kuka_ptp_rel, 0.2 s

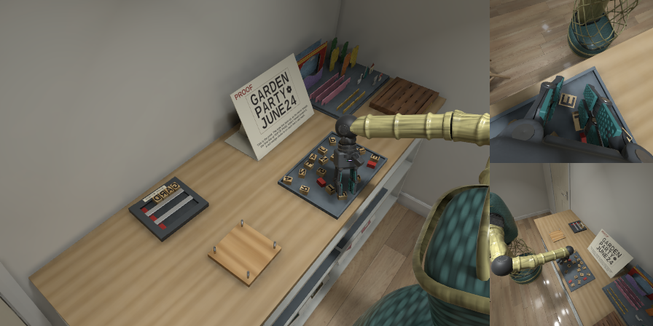R joints 137 78 22 100 -65 -83 -132, 537 -587 72, -34 26 -91, 62 79 0, 38. Torso joints 696. Base. Camera 124 343 1149, 50 -50 -71, -70 -71 1

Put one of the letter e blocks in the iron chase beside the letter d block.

PTP_REL {A1 -1.61, A2 -0.80, A3 -0.12, A4 -0.34, A5 0.17, A6 1.41, A7 -1.43}
